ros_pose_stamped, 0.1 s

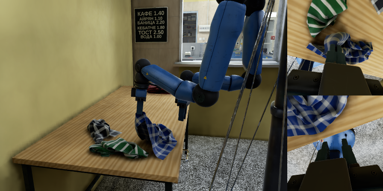R 362 -79 926, 8 6 -100, 12 -99 -5, 32. L 492 144 1007, 15 -5 -99, 52 -85 12, 3. Base. Camera -99 1049 1359, 51 -82 -25, -85 -53 -2
right_pose: {position: {x: 0.3620, y: -0.0792, z: 0.9260}, orientation: {x: -0.997, y: -0.061, z: -0.042, w: 0.026}}
right_gripper: {position: 0.0316}
left_pose: {position: {x: 0.4921, y: 0.1442, z: 1.0067}, orientation: {x: 0.958, y: 0.274, z: 0.064, w: 0.047}}
left_gripper: {position: 0.0028}
base: {forward: 0.0000, left: 0.0000, turn_left: 0.000}

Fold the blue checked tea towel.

right_pose: {position: {x: 0.3542, y: -0.0402, z: 0.9072}, orientation: {x: -0.997, y: -0.070, z: -0.035, w: 0.024}}
left_pose: {position: {x: 0.4982, y: 0.1453, z: 1.0040}, orientation: {x: 0.961, y: 0.263, z: 0.066, w: 0.053}}
left_gripper: {position: 0.0000}
base: {forward: 0.0000, left: -0.0001, turn_left: 0.000}
